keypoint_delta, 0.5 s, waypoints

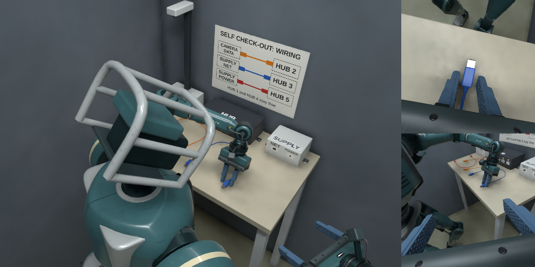R 260 682 442, -48 38 79, 84 -5 53, 110. L 126 933 849, -23 92 -32, -80 1 60, 28. Base. Camera 1808, 2 64 77, 100 -3 0

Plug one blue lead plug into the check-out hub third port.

R500500500 L500502500522500483478500517 B500500500
